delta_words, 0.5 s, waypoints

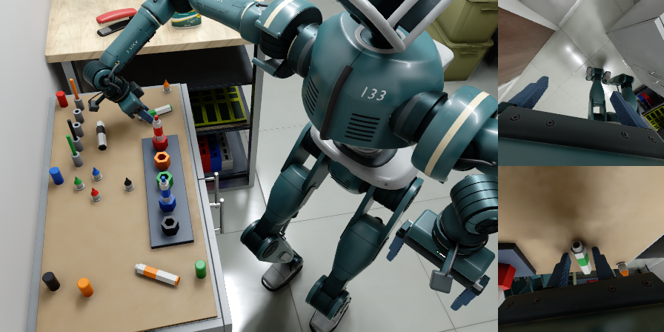R -260 912 948, 43 87 26, -50 -1 86, 39. L 315 662 326, 0 100 0, -71 0 70, 110. Base. Camera 939, 3 77 64, 100 -4 0

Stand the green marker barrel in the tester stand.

R up 1 cw 1 close 39 L right 0 B500500500
